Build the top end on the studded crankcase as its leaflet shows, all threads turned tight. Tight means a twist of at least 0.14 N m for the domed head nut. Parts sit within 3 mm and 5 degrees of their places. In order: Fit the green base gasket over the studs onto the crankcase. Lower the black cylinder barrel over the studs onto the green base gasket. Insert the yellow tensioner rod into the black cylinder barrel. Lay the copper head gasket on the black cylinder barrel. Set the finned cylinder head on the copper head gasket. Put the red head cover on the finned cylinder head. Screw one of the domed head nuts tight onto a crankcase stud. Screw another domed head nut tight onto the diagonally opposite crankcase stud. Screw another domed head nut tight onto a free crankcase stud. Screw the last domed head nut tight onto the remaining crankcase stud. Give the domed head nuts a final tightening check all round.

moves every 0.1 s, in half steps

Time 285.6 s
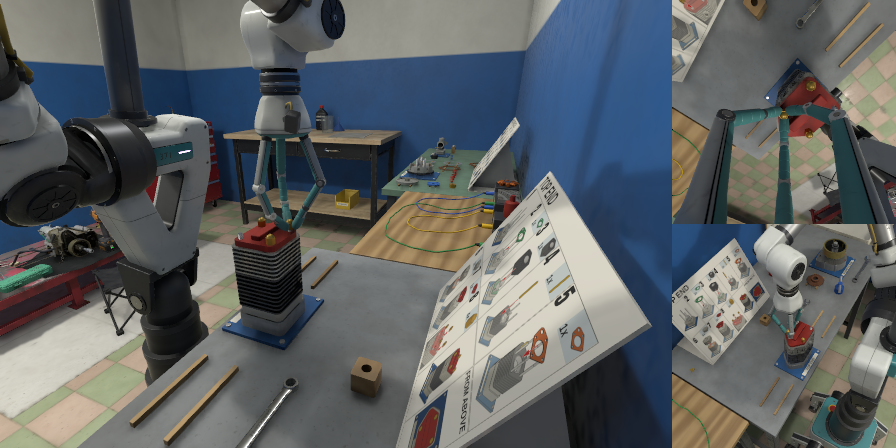C521 R478551386499600499405500531006t500491698i509504698m492505698e436451313

R500500502500632500500e496498500
R498498502498630498500e498500498
R498498504498618500500e500502496
R498500504500598500500e503506494
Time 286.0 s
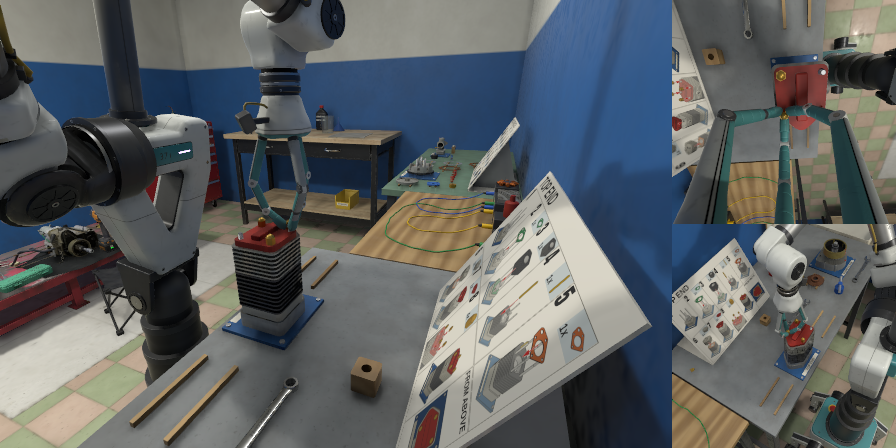C521 R478551386499600499447500585005t500492698i508504698m492505698e435451314

R500500504500564500500i486492494
hold
hold
hold
hold
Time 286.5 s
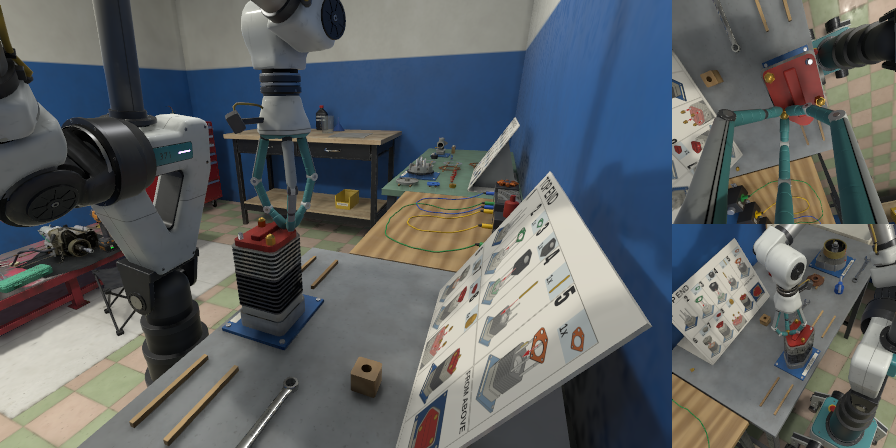C521 R478551386499600500473500596005t500491698i508504698m493505698e435451314

R498494504500472500500t500506498i492496497m507495497
R498488504500440500500t500499500i501500500m499500500
R500486502500406500500t500499500i501501500m499501500
R500484502500384500500t500499500i502501500m500502500
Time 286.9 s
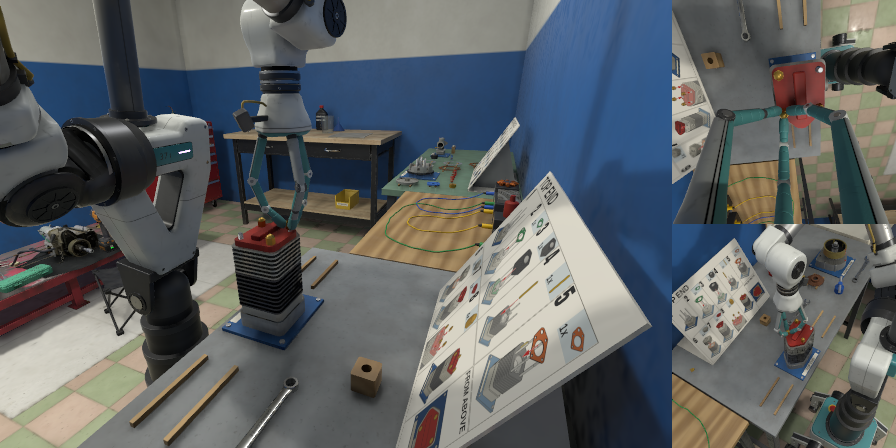C521 R478550386499600500444500583009t500489699i510505699m490505698e438454311

R500490504500370500500t500499500i501500500m500501500
R500494504500366502500e538556468
R500498504500366502500t500500499
R498498504500366500500e531552476
